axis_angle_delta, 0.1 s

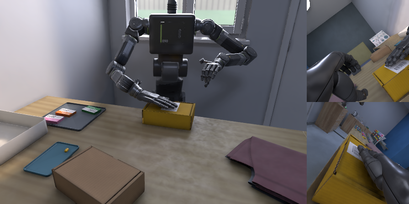R 520 -70 832, 11 37 -92, 28 88 38, 28, tips 55 104 74, 26 142 99, 5 153 103, -18 145 97, -40 124 85. L 433 164 972, 61 -34 -72, -63 34 -69, 52, tips 15 -13 124, 21 -80 125, 4 -80 125, -13 -81 122, -28 -82 109. Base. Camera 1510 -53 1321, -92 -4 -40, -4 100 0

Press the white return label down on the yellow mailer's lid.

right position: -3.4 0.5 0.7; rotation: -0.95 0.30 0.00 3.6; gripper: 2.8; thumb: 0.0 0.0 0.0; index: 0.0 0.2 -0.4; middle: 0.0 0.0 0.0; ring: 0.0 -0.1 0.1; little: 0.0 0.1 -0.2
left position: 0.0 0.0 0.0; rotation: 0.31 -0.85 0.42 0.2; thumb: 0.0 0.0 0.0; index: 0.0 0.0 0.0; middle: 0.0 0.0 0.0; ring: 0.0 0.0 0.0; little: 0.0 0.0 0.0
base: 0.0 0.0 0.0
